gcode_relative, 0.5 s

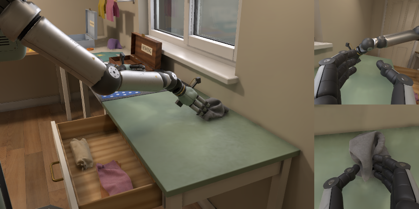R 804 -88 800, 74 0 -67, 0 -100 0, 31, tips 0 -25 145, 23 24 146, 0 24 147, -23 24 146. L 574 114 937, 31 -94 14, -95 -31 1, 45, tips 0 32 145, 23 -30 146, 0 -30 146, -23 -31 147. Base. Camera 130 -1102 1327, 37 84 -39, 91 -41 -1

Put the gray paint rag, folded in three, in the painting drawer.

T1 G91 G1 X0.0 Y0.0 Z0.0 A0.0 B0.0 C0.0 S15.8
T1 M100 (thumb) 0.0 5.2 -0.1
T1 M100 (index) 0.0 -5.5 0.0
T1 M100 (middle) 0.0 -6.9 0.0
T1 M100 (ring) 0.0 -6.8 0.0
